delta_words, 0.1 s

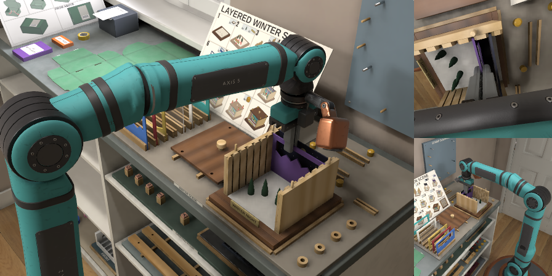R 190 736 995, 0 100 0, 76 0 65, 2. Base. Camera 875, 0 58 81, 100 1 0

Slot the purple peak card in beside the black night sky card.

R right 0 tipaway 0 open 14 B500500500
